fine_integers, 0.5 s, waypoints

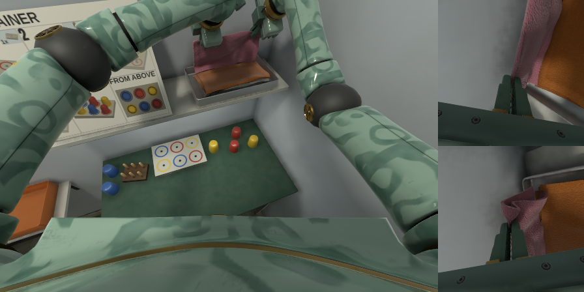R 712 -122 546, 65 23 -72, -68 -25 -69, 4. L 649 52 548, 66 23 -72, -68 -24 -70, 4. Base. Head 0 58. Camera 85 0 802, 53 0 -85, 0 -100 0
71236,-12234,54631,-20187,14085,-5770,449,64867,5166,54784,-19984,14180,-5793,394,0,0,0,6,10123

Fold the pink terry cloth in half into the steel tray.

69259,-12963,52297,-20114,14025,-5873,0,62912,4404,52527,-19935,14156,-5804,0,-1,-5,-1,3,10123
